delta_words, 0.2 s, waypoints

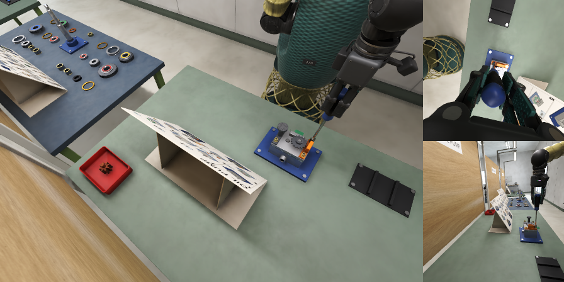R 282 402 343, 0 100 -1, -64 0 -77, 30. Base. Camera 674, -7 85 52, 100 8 0

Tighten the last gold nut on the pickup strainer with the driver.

R down 2 ccw 3 close 30 B500500500
